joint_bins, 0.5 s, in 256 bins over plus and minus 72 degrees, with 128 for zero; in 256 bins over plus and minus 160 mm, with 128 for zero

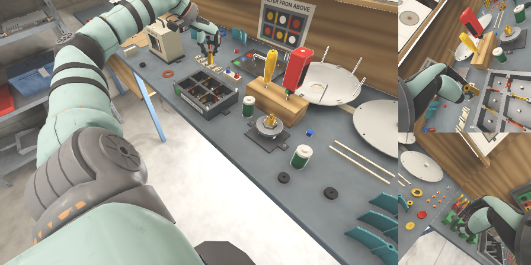R joints 82 90 -54 130 104 -95 97, 457 -260 1083, 0 0 -100, 100 -8 0, 14, tips 12 26 105, 20 52 105, 5 52 105. L joints 36 90 -20 72 139 -83 -22, 499 528 1017, 1 -1 -100, -81 58 -1, 6, tips 13 -26 104, 13 -51 105, 5 -38 53. Torso joints 233. Base. Head 51 46. Camera 114 63 1353, 34 54 -77, 77 -63 -11

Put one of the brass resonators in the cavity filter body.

128 128 128 128 128 128 128 45 128 128 128 128 128 128 128 128 128 130 111 128 94 126 120 101 0 128 128 128 128 128 128 128 128 128 128 128 128 128 128 128
